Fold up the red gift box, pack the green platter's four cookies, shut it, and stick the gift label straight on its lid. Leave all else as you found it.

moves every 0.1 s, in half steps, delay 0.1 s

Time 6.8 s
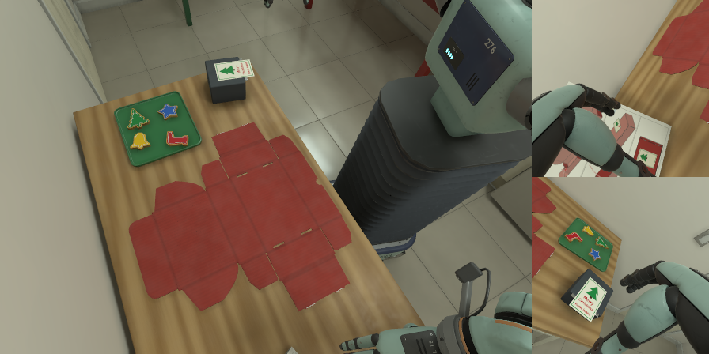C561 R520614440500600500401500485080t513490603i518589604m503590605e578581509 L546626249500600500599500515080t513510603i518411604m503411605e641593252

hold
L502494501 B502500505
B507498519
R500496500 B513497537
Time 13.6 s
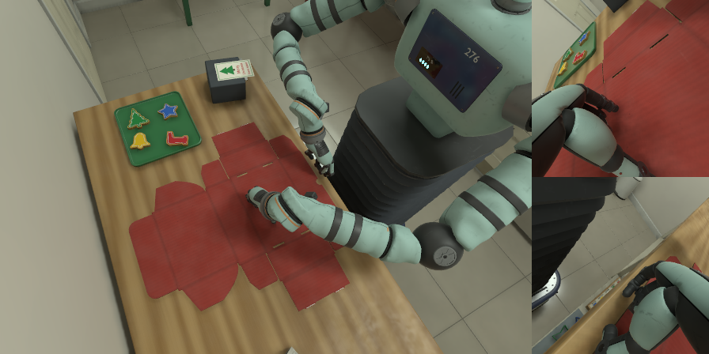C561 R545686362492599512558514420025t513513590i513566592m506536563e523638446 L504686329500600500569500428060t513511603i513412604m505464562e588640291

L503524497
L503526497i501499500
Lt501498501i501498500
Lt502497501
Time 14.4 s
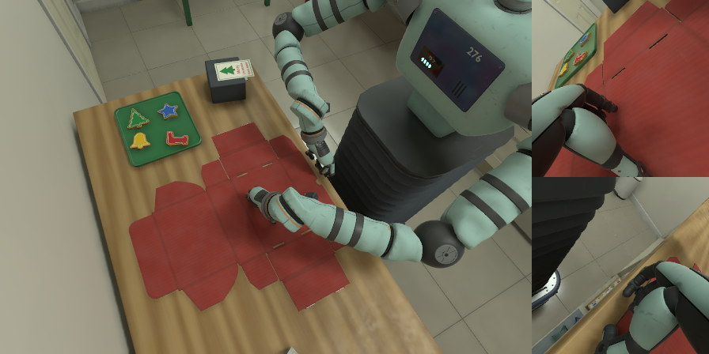C561 R545686362491599511558514420025t513513590i513566592m506536563e523638446 L504686330499600500569501428062t512512602i512412604m505464562e588641291

R493514492498498499500 Lt503495502i502497499
R491504495 Li503497499
R488502496500500500500
R487500494 Lt504494502i503497499
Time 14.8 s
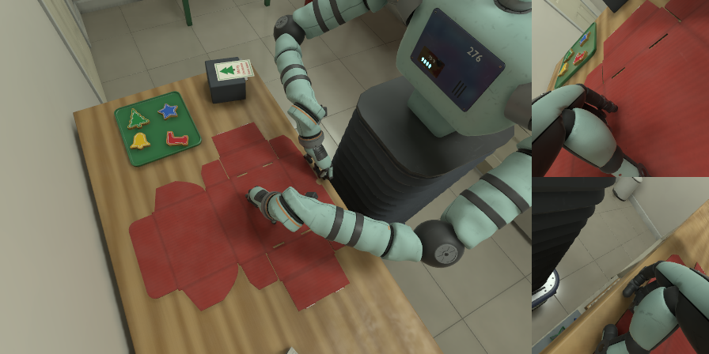C561 R544688360492599511559513420024t513513590i514564590m506536563e524639445 L504686330499600500569500428062t512512603i512412604m505464562e588640292

R485500493i499502501
R482498493
R487498494 Lt504493502
Ri499502501
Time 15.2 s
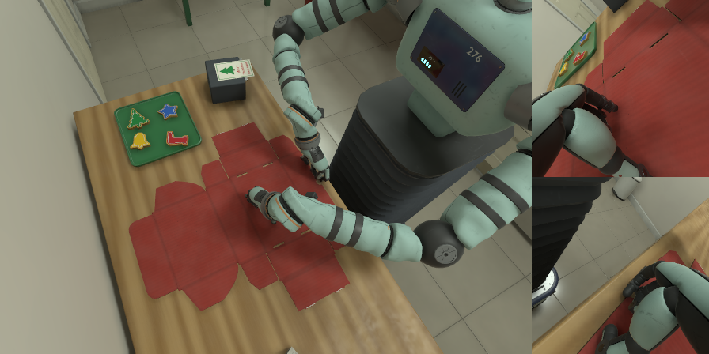C561 R542688359492599511559513420025t513513590i514565591m506536563e523638444 L504686330499600500569500428062t512512603i513412604m505464562e588640292

R491496498i498502501
R491494498i498503502 Lt504492503i503497499
R493490497
R493488497i498502501
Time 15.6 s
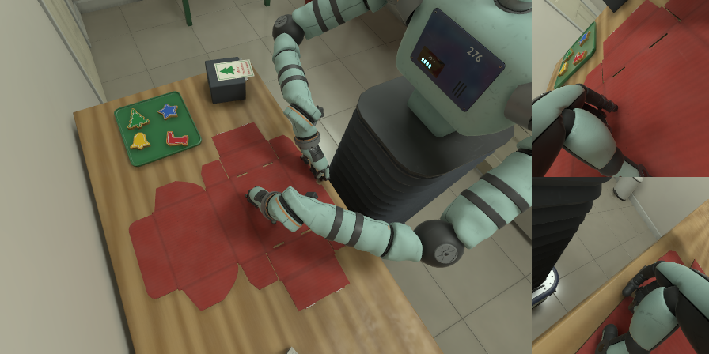C561 R542688359492599511559514420025t513513590i514566592m506536563e523638443 L504686330499600499569500428062t512512603i513411604m505464562e588640292

R491486495 Lt504491503
R491486495
R491484495
R489482494i497501499
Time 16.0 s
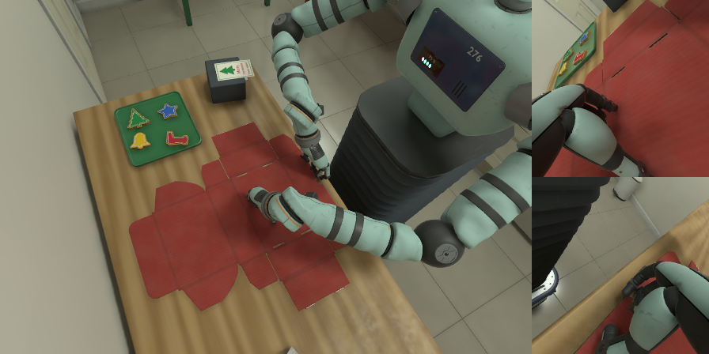C561 R542686359492599511559514420025t513513590i514566593m506536563e522637443 L504686330499600499569500428061t512511603i513411604m505464562e588640291

R489482494 Lt505491503
R489482494i498499499
R493480497i500499499
R491480498i500498499
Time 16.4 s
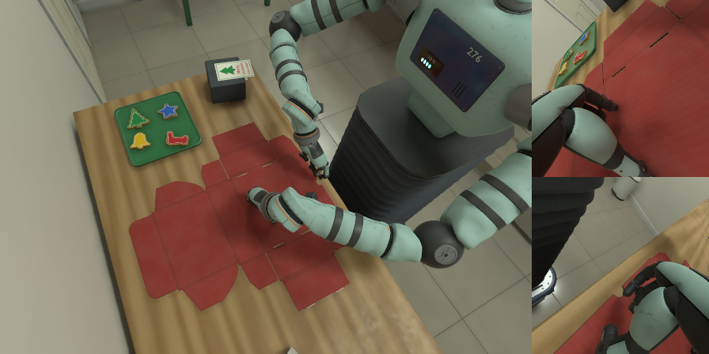C561 R540682358492599511558514420026t513513590i513567592m506536563e521635443 L504686329499600500569500428061t513511603i514411604m505464562e588640291

R490482497
R488482496 Li501497498
R487480494 Lt503491503i501497498
R490484497501502498500 Li501497498
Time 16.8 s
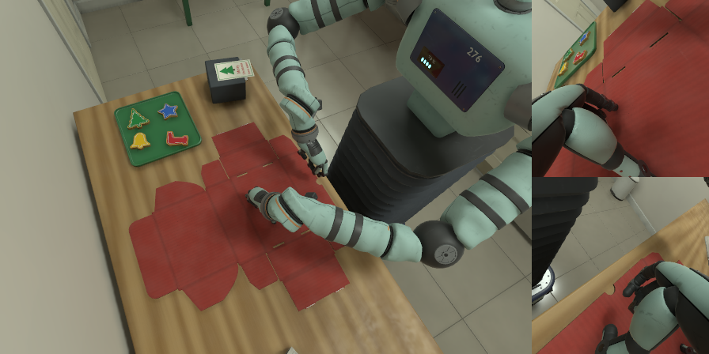C561 R538678357492599511558514420025t513513590i513566591m506536563e519632442 L504686329499600500569500428061t513511603i514411604m505464562e588640291

R511500512500512500500e509510515 Lt503490503i501497498
R534518528500522500500 Li501496498
R537528527500532500500 Li501496498
R530534520500538500500 Li501496497
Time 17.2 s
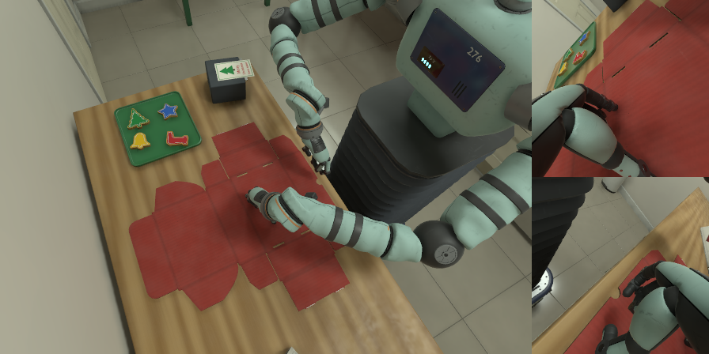C561 R542680361493599512548514414025t513513590i513566591m506536563e521634445 L504686329499600499569500428061t513511603i513411604m505464562e588640292

R522534510500540500500 Lt503490502i501496497
R512528504500538500500 Li501495497
R504514501500524500500 Li501495497
Li501495497
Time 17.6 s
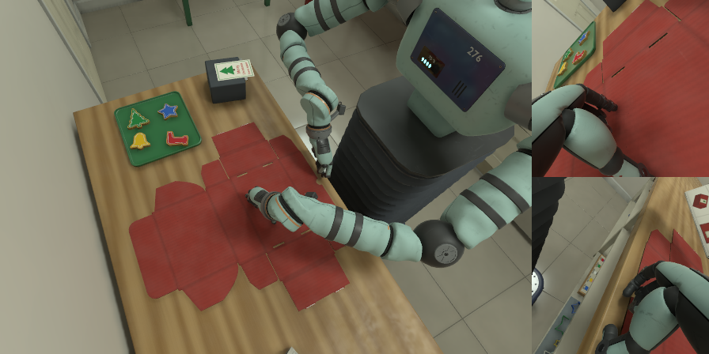C561 R547686363497599514522514403025t513513590i513566591m506536563e526641450 L504686329500600499569500428061t513511603i513410604m505464562e588640292

Li501495497
R497500500 Lt503490503i501495497
Lt503490503
R496500499500486497500 Li501495497
R493498497500472497500 Li501495497
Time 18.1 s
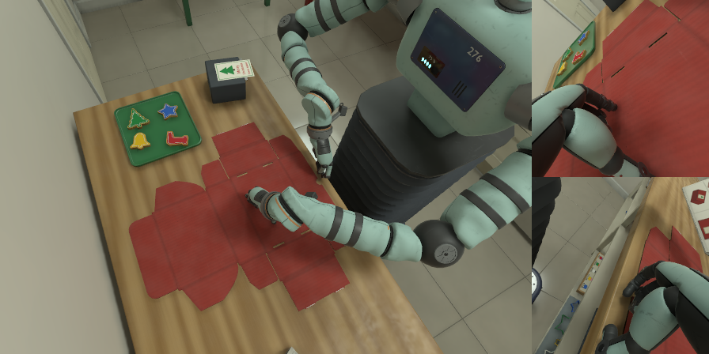C561 R547687363497599514522514404025t513513590i513566591m506536563e527642450 L504686329500600499569499428061t513511603i513410603m505464562e588640292

R492498494500466500500
R492498494500462500500
R492496494500462500500e488490480
R492496494500466500500 Lt503489503
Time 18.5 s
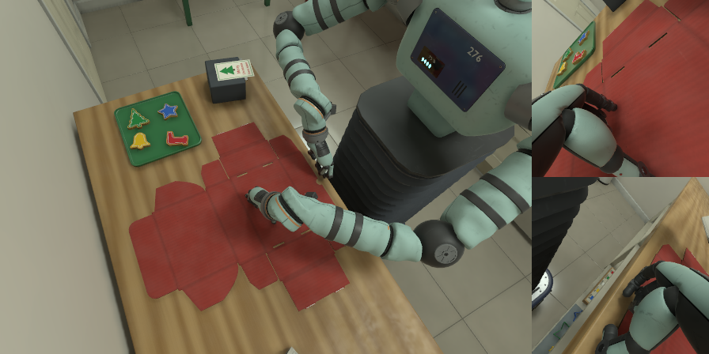C561 R546686362494599512547514413025t513513590i513566591m506536563e524638447 L504686329500600499569499428061t513511603i513410603m505464562e588640292

R492508494498480499500
R491518495 Li502494497
R490514497
R491504498
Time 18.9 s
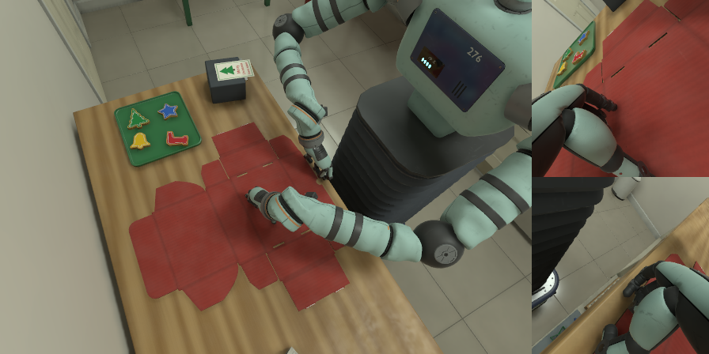C561 R545688360492599511558513419025t513513590i513566591m506536563e523638445 L504686329500600499569499428061t513511603i513410603m505464562e588640291

R488502498i500501501
R485502496
R482500493i499502502
R479500491502500501500i499502502
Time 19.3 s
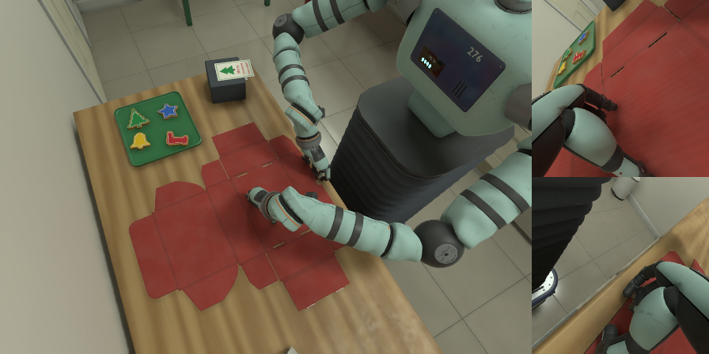C561 R543688359493599510558513419024t513513590i514565590m506536563e523638444 L505686329500600499569499428061t513511603i513410603m505464562e588640292

R484500495
R485500496
R487500494 Lt505490503
R488496496 Li502496498
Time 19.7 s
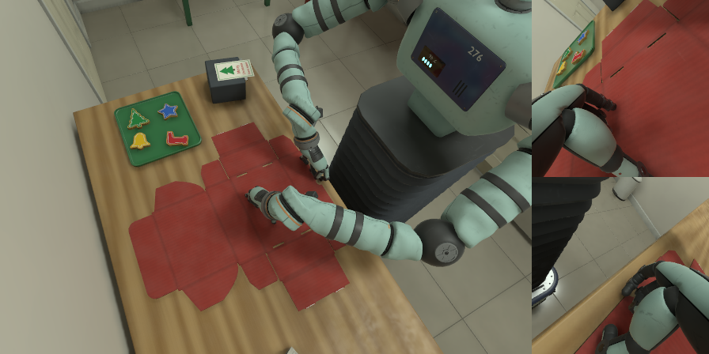C561 R542688359492599511559513420025t513513590i515565591m506536563e523637443 L505686329500600498569499428061t511510603i512409603m505464562e588640292

R488494496i497502501
R489490494 Lt506490503
R489488494 Li503497498
R489488494i496501500 Li503497498
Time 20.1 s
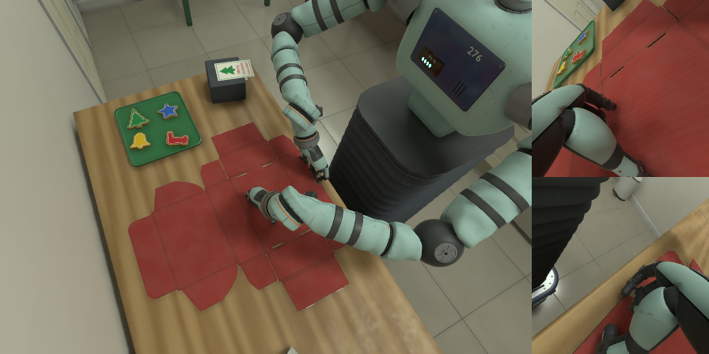C561 R541687359492599511559513420025t513513590i515566592m506536563e522637443 L504686329500600498569499428062t511510603i512408603m505464562e588640292

R488486493 Li503497498
R487484494 Lt507490503i503498499
R485484493i495501500 Li503498499
R485482493 Lt508490503i503499499
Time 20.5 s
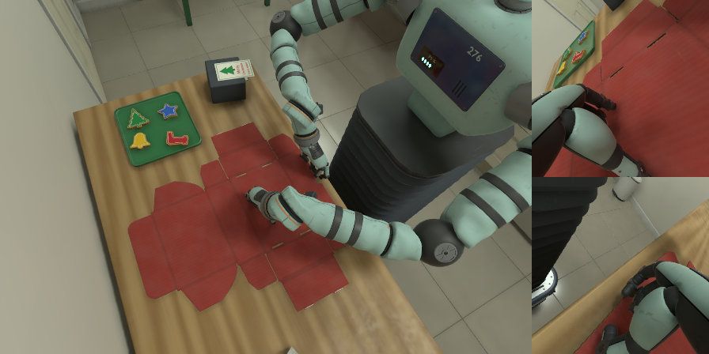C561 R541684359492599511559513420025t513513590i514566592m506536563e521635443 L504686329500600498569499428061t511510603i512408602m505464562e588640292

R483480492i495501499 Li503499499
R482482491 Li503499499
R479482491i496501499 Lt509491502i503499499
R478482490 Li503500499
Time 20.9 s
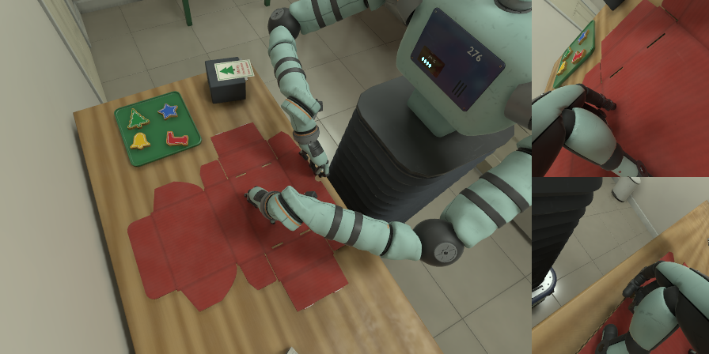C561 R540680358492599511559513420025t513513590i513565591m506536563e520633442 L504686329500600498569499428061t511510603i512408602m505464562e588640292

R478482490 Lt510491502
R481486492500506500500
R502502507500516500500i496502501 Li503500500
R527518524502526501500 Lt511490503i504500500
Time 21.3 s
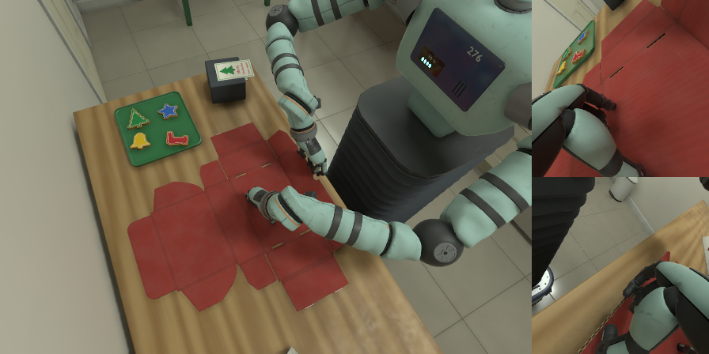C561 R538677357493599510558513420025t513513590i513565590m506536563e518630442 L504686329500600498569499428062t511511603i512408603m505464562e588640292

R538530526503534500500i498500500 Li503501500
R533534519501538498500i500499500e531538528 Li503501500
R524532512500540500500i500498500e534542522 Li502501500
R516524505500540500500 Li502500500
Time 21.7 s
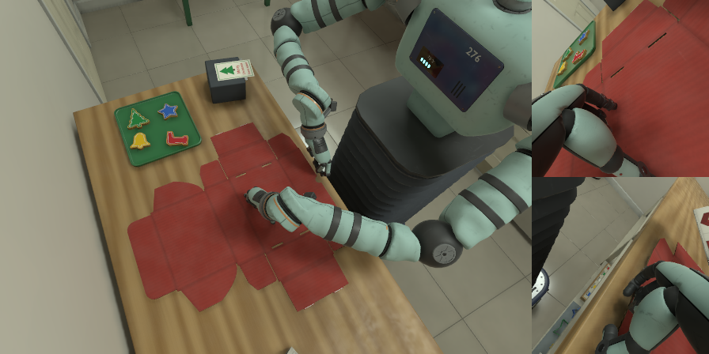C561 R545684362496599513534514407026t513513590i513567592m506536563e523636448 L504686329500600499569499427062t513511603i514409603m505464562e588640292

R509514502500526500500 L506524499503498500500
hold
Li502500500
Lt508489503
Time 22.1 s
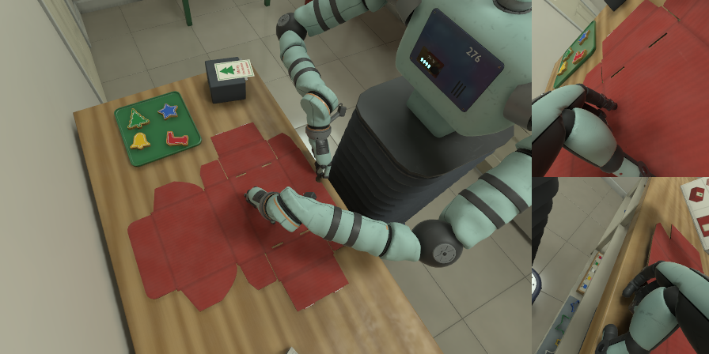C561 R546687363498599514520514403025t513513590i513566592m506536563e527641450 L504686329500600499569499428062t513511603i514409603m505464562e588640292

Li501500500
hold
R494500498 Lt508488503
R488502496
R482502493
R479498491 Li501501500
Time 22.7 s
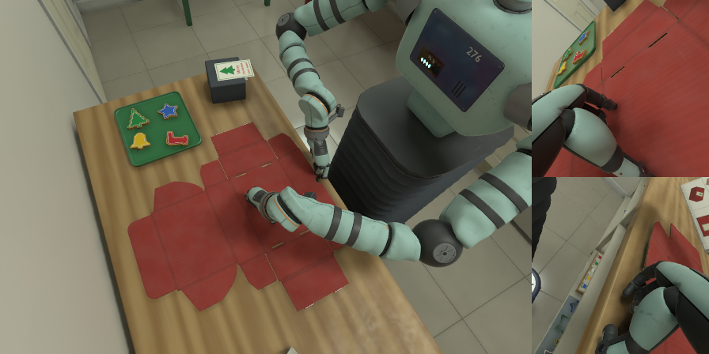C561 R545687362498599514520514403025t513513590i513566592m506536562e526641450 L504686329500600499569499428062t513511603i514409603m505464562e588640292

R485494493m499500500 Li500501500
R490492497 Lt507488503i500501500
R494488498 Li500501500
R494484498i500500499m500501500 L507524498i500501500
